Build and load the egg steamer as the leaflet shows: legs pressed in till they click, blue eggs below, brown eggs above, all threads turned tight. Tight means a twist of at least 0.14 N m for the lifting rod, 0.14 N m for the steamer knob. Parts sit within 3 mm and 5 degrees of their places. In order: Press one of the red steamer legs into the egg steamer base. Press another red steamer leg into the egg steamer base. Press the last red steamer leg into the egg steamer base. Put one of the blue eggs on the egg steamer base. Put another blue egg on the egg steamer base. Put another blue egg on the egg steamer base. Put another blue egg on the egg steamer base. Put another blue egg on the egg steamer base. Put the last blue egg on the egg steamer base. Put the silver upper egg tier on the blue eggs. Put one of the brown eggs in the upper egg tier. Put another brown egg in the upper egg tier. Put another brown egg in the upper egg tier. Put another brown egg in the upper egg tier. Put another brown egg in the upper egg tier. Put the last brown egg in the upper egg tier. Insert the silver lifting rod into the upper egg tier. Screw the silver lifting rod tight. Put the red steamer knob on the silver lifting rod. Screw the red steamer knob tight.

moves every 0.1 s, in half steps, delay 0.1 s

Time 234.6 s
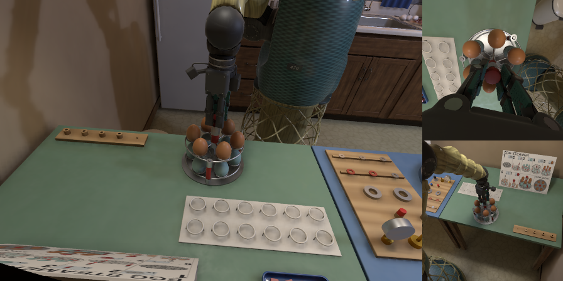C538 R508592390500600500539500592028e522450475

R502502499500600500500
R502502499501600502500e586504471
R502502499501596502500
R502502499500582500500
R502502499500564500500
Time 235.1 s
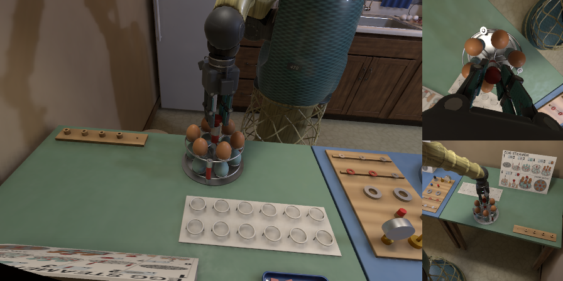C538 R509592390500600500597500524028e545450468

R500502500500536500500
hold
hold
R502502499500500500511
hold
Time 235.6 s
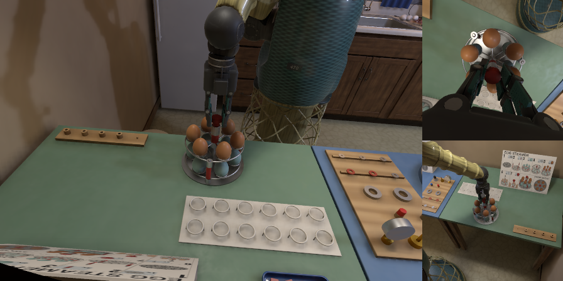C538 R509592390501600500600499502029e553451466

R500500500
hold
R500500500500494500500
R500500500500474500500
R500500500500450500500
